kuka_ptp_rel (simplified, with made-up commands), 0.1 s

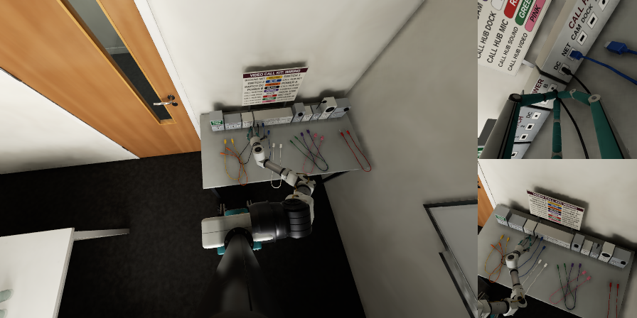R joints 25 34 -63 76 -41 -36 -79, 713 -202 50, 91 0 -42, -42 0 -91, 5, tips 0 -9 198, 7 3 199, -10 4 199. Torso joints 484. Base. Camera 32 -16 1203, 36 -4 -93, -13 -99 0

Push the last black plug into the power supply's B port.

PTP_REL {A1 0.18, A2 -0.21, A3 -0.02, A4 -0.38, A5 -0.04, A6 0.15, A7 0.05}
GRIP(0.0)
